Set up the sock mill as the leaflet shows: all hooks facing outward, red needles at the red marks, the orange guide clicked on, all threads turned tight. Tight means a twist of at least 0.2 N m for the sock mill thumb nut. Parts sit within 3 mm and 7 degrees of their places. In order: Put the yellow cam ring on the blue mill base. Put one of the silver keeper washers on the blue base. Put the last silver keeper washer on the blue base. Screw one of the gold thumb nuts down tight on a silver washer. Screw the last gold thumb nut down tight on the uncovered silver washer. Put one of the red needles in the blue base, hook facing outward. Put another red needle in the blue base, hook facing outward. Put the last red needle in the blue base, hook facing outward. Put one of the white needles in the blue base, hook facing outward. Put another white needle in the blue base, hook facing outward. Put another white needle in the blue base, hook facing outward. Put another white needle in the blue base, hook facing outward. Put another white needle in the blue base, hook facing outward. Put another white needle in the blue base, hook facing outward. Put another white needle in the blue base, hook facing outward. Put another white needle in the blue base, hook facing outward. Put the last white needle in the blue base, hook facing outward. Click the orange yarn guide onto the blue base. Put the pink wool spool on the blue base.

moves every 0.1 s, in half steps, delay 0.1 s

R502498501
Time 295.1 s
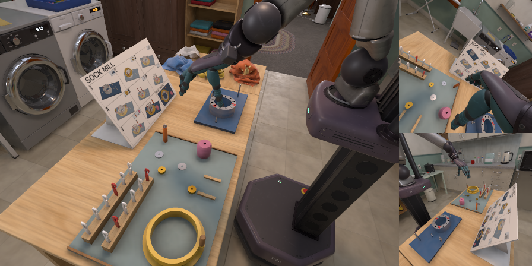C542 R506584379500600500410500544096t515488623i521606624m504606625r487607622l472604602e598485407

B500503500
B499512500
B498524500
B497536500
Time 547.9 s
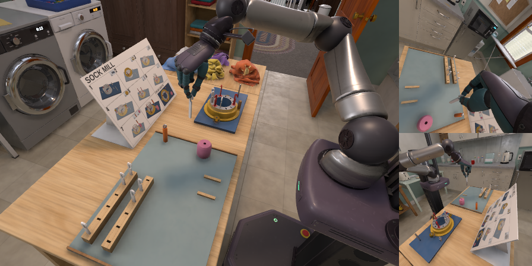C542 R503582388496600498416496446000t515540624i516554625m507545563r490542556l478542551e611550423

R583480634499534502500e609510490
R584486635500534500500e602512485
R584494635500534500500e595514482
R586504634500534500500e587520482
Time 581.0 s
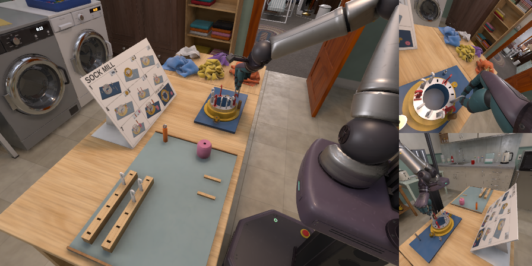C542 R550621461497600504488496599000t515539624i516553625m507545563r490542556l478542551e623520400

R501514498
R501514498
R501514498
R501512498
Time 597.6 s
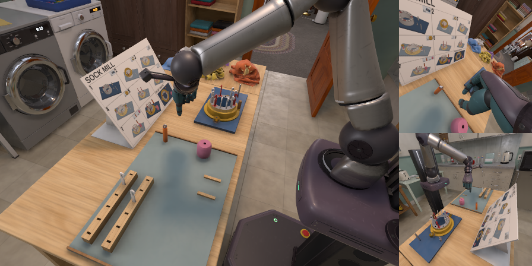C542 R486610392499600502500498600004t515533624i516561625m506543574r490540566l478539559e562519381

R406522375498534499500e370580442
R406524375498534499500e376586430
R406528375499532502500e382594417
R408536376499528502500e391602404
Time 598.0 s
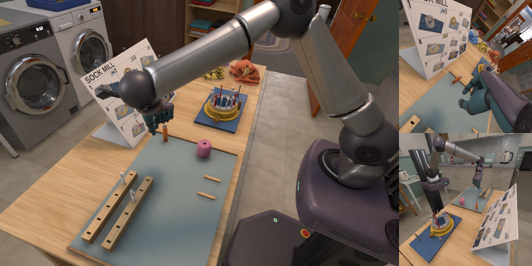C542 R469614370500600501521499598004t515533624i516561625m506543574r490540566l478539559e540533370

R415546384499520502500e406606400
R425552400500512500500e424606402
R448558431499506502500
R471558461
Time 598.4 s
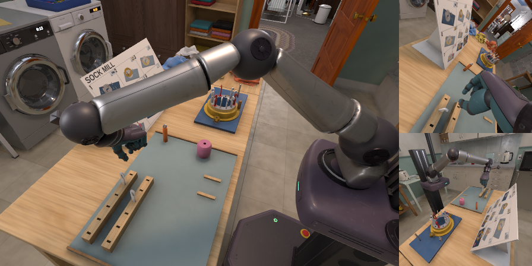C542 R453622351501600500532500595004t515533624i516561625m506543574r490540566l478539559e526551354

R490554486
R498546496
R502530501
R502514501500500500500
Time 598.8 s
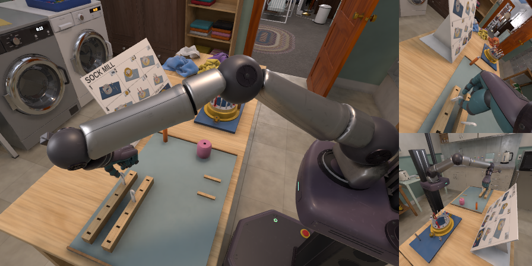C542 R451631348500600500532500595004t515533624i516561625m506543574r490540566l478539559e524556352

hold
hold
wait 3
R505496503
hold
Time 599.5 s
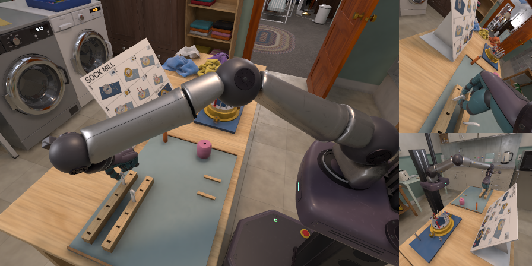C542 R451633348500600500533500595004t515533624i516561625m506543574r490540566l478539559e524556352

hold
hold
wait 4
Rt500505500i500495500
R503500499
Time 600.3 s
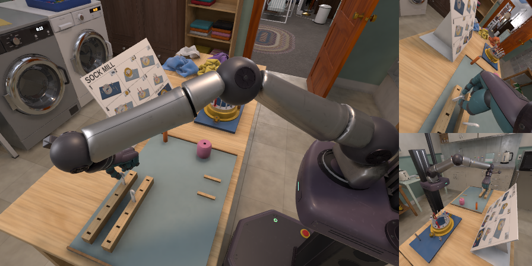C542 R451632348500600500533500595004t515533624i516561625m506543574r490540566l478539559e524556352

Rt500505500i500495500
Rt500505500i501494500
Rt500504500i501495500
hold
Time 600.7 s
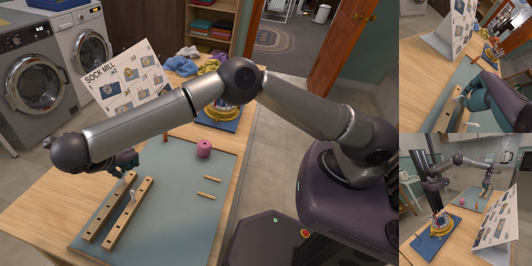C542 R451633348500600500533500595000t515539625i516555626m506543574r490540566l478539559e524556352

Rt500504498i501495498m500500499
Rt500509496i501491496m500500497r500500497l501500498
Rt501510496i501490496
Rt501511497m500500497l501500497
